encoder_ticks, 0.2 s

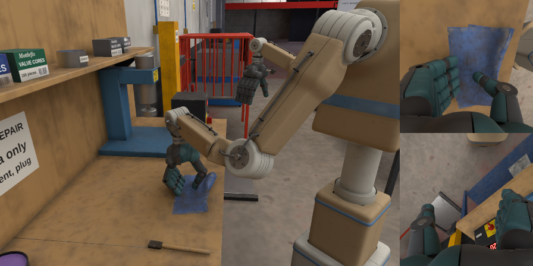R joints 55 15 60 17 -113 -81, 662 -241 228, 0 0 -100, 0 100 0, 156, tips 0 -96 181, 43 93 184, 14 93 184, -14 93 184, -43 93 184. L joints 13 28 88 32 -103 46, 449 384 30, -7 -7 -100, -73 -67 10, 33, tips 0 29 178, 43 -30 183, 14 -30 183, -14 -30 183, -43 -30 183. Torso joints 703. Camera -265 893 596, 72 -58 -38, -63 -78 -1
2669,2220,2729,2244,766,1122,156,0,-96,181,43,93,184,14,93,184,-14,93,184,-43,93,184,2194,2364,3045,2416,872,2571,33,0,29,178,43,-30,183,14,-30,183,-14,-30,183,-43,-30,183,703

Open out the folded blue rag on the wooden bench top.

2669,2220,2728,2244,767,1122,156,0,-96,181,43,93,184,14,93,184,-14,93,184,-43,93,184,2159,2340,3103,2397,855,2595,43,0,36,181,43,-32,183,14,-32,183,-14,-32,183,-43,-32,183,703
